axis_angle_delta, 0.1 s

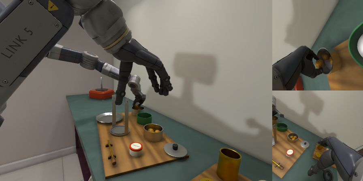R 516 -197 291, 11 21 -97, 95 26 16, 96, tips 15 -12 123, 21 106 124, 4 106 125, -13 107 122, -28 104 102. L 658 392 72, -28 42 -86, -90 -43 8, 15, tips 15 -25 124, 15 -67 126, 7 -45 63, -10 -42 56, -22 -41 51. Base. Camera 427 -509 360, 24 95 -18, 97 -24 2

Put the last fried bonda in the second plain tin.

right position: 0.0 0.0 0.0
left position: 0.0 -0.2 -2.1; rotation: -0.36 0.93 0.03 2.1; gripper: 0.0; thumb: 0.1 -0.9 -0.2; index: 0.1 0.8 -0.2; middle: 0.0 0.0 0.0; ring: 0.0 0.0 0.0; little: 0.1 0.0 0.0
base: 0.0 0.0 0.0
